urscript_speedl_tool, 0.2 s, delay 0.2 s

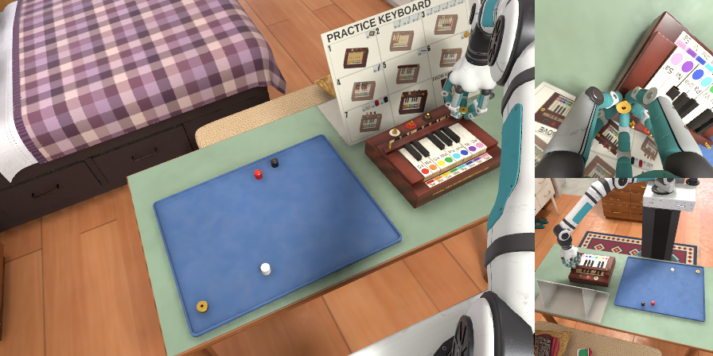R 391 728 765, 0 100 0, -100 0 -4, 20, tips 0 -18 146, 17 -6 146, 11 14 146, -10 15 146, -17 -5 146. Base. Camera 826, -10 77 63, 99 13 0

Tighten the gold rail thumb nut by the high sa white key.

speedl(in_tool([0.000, 0.000, 0.000, 0.01, 0.01, 1.92]), a=5)
rq_move(247)
set_thumb([0.000, 0.000, 0.000])
set_index([0.000, 0.000, 0.000])
set_middle([0.000, 0.000, 0.000])
set_ring([0.000, 0.000, 0.000])
set_little([0.000, 0.000, 0.000])
set_base([0.000, 0.000, 0.00])
